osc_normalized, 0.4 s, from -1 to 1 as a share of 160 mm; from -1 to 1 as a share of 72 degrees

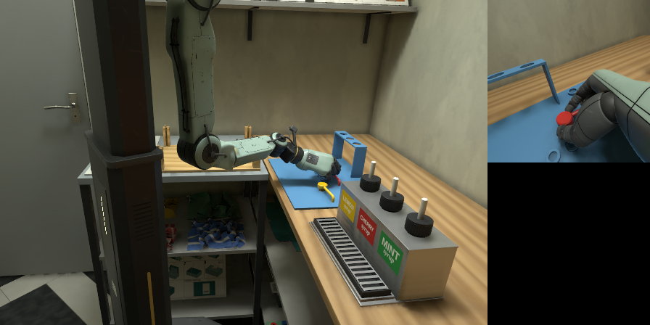R 639 -6 36, 75 16 -64, 30 -95 11, 16, tips 19 32 149, 21 79 150, 8 54 76, -14 51 68. Base. Camera -309 -800 533, 53 77 -37, 83 -56 3

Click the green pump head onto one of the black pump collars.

[-0.005, -0.001, -0.024, 0.000, 0.000, 0.000, 0.99, 0.000, 0.000, 0.000, 0.000, 0.000, 0.000, 0.000, 0.000, 0.000, 0.000, 0.000, 0.000, 0.000, 0.000, 0.000]
